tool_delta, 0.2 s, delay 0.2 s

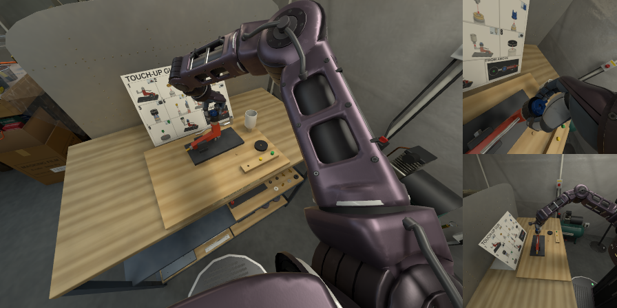R -64 347 478, 0 100 -1, 66 1 75, 35, tips 12 14 104, 20 62 105, 5 61 105, -8 34 49, -18 33 44. Base. Camera 1379, 0 77 64, 100 0 0

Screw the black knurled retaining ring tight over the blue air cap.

R502500499500500529510t499495500i500505500m500504500r500500500l500500500 B500500500
